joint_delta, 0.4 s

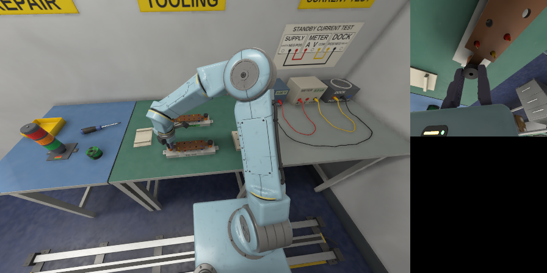R joints -4 34 50 111 -50 59 -79, 410 299 65, 0 0 -100, -71 -71 0, 25. Torso joints 352. Base. Camera 16 176 585, 64 -6 -77, -10 -100 0

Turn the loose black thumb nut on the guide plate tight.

R409468386491592466946496 B500500500
